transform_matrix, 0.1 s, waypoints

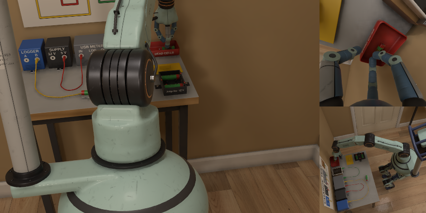R 650 -193 69, 20 0 -98, 98 -2 20, 20, tips 0 -37 146, 7 4 147, -7 4 147. Base. Camera -715 4 633, 84 -10 -54, -14 -99 -3
matrix: 0.021 0.980 0.197 0.650 1.000 -0.021 -0.002 -0.193 0.002 0.197 -0.980 0.069; gripper: 0.020; thumb: 0.000 -0.037 0.146; index: 0.007 0.004 0.147; middle: -0.007 0.004 0.147
base: 0.000 0.000 0.000

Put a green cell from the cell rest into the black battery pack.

matrix: 0.002 0.980 0.199 0.599 1.000 -0.003 0.003 -0.174 0.004 0.199 -0.980 0.076; gripper: 0.019; index: 0.007 0.004 0.146; middle: -0.007 0.004 0.146
